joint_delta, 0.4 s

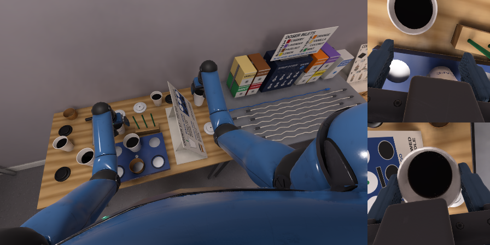R joints 5 31 73 1 -87 -5, 678 -261 242, 30 0 -96, 0 -100 0, 80. L joints 2 21 74 0 -83 -2, 610 235 156, 21 0 -98, 0 -100 0, 94. Torso joints 845. Base. Head -14 60. Camera 95 -16 954, 48 -12 -87, -25 -97 0

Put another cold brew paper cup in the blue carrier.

R438517631481353559498 L536593321514606461500 B500500500
